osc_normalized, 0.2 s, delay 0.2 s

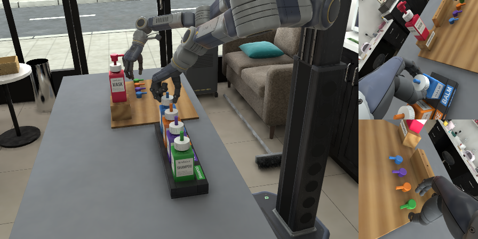R 495 -526 57, 0 0 -100, 74 68 0, 53, tips 15 13 124, 24 81 125, 6 81 125, -10 40 66, -22 39 59. L 460 9 154, 0 0 -100, -77 64 0, 34, tips 15 -22 124, 24 -71 125, 6 -71 125, -10 -40 59, -21 -40 54. Base. Camera 683 1043 627, -22 -86 -46, -96 26 -3

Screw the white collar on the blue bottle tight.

[0.000, -0.002, -0.002, 0.000, 0.000, 0.000, -0.11, 0.000, 0.000, 0.000, 0.000, 0.000, 0.000, 0.000, 0.000, 0.000, 0.000, 0.000, 0.000, 0.000, 0.000, 0.000, 0.004, -0.001, 0.000, 0.005, -0.005, -0.236, 0.58, 0.000, 0.000, 0.000, 0.000, 0.000, 0.000, 0.000, 0.000, 0.000, -0.006, -0.005, -0.002, 0.000, 0.000, 0.000, 0.000, 0.000, 0.000]
